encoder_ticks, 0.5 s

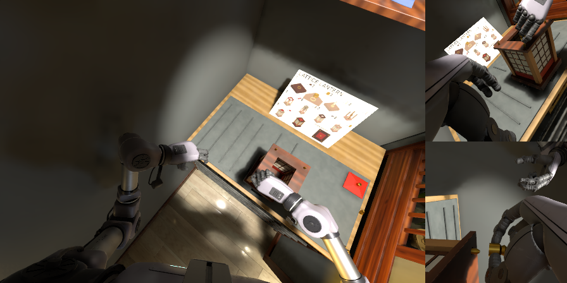R joints -33 42 128 -102 30 75, 339 -176 273, 78 9 -63, 3 98 18, 5, tips 15 30 109, 22 56 110, 5 44 63, -12 42 56, -28 39 51. L joints 4 14 131 -124 100 153, 329 89 323, -5 -18 -98, -51 85 -13, 63, tips 15 -7 124, 24 -86 126, 5 -86 126, -11 -40 66, -27 -38 59. Torso joints 642. Base. Camera 215 8 879, 36 5 -93, 13 -99 0
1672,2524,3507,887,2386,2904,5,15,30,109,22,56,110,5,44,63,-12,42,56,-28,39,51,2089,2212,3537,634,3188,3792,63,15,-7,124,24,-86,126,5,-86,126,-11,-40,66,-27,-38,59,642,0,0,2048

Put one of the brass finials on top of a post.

1670,2487,3489,888,2371,2854,0,17,34,107,21,52,107,5,44,66,-12,42,59,-28,39,53,2088,2213,3537,634,3188,3792,64,15,-7,124,24,-86,126,5,-86,126,-11,-40,66,-27,-38,59,642,0,0,2048
